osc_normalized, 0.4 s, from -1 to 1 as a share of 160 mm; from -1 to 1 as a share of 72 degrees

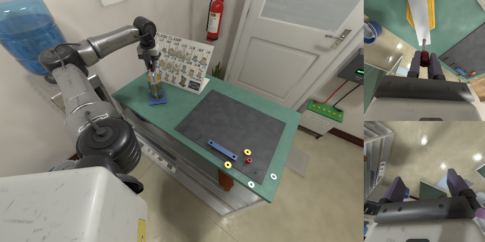R 479 -336 299, 0 0 -100, 0 -100 0, 94. L 98 756 260, 0 0 -100, 97 -25 0, 20. Base. Head 83 53. Camera 169 74 680, 7 60 -80, 99 -12 0

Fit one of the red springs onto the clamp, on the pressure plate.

[0.000, 0.000, 0.000, 0.000, 0.000, 0.000, -1.00, -0.009, -0.002, -0.047, 0.000, 0.000, 0.000, 1.00, 0.000, 0.000, 0.000, 0.000, 0.000]
